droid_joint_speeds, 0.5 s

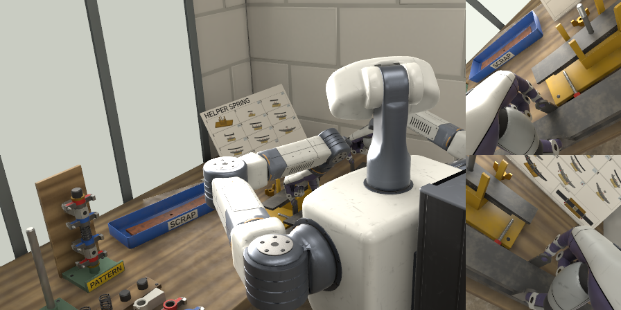R joints 56 65 -40 75 81 -68 -17, 619 -495 906, 0 0 -100, 96 30 0, 31, tips 15 16 124, 16 79 125, 6 45 63, -10 43 56, -22 42 50. L joints 91 -14 -92 76 57 -99 105, 520 -181 907, -1 1 -100, -95 -30 1, 33, tips 15 -14 124, 15 -78 125, 6 -44 67, -10 -42 60, -21 -40 54. Torso joints 606. Base. Camera -501 608 1598, 80 -46 -38, -52 -85 -9

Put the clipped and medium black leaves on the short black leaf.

[0.33, -0.04, -0.04, -0.06, -0.02, -0.27, 0.04, 0.84, 0.000, 0.000, 0.000, 0.000, 0.000, 0.000, 0.000, 0.000, 0.000, 0.000, 0.000, 0.000, 0.000, 0.000, 0.000, 0.27, 0.01, 0.09, -0.05, 0.23, -0.05, -0.10, 0.82, 0.001, -0.011, -0.006, 0.002, 0.010, -0.007, 0.000, 0.000, -0.002, -0.002, 0.000, -0.002, 0.000, -0.002, -0.003, 0.000, 0.000, 0.000, 0.000]
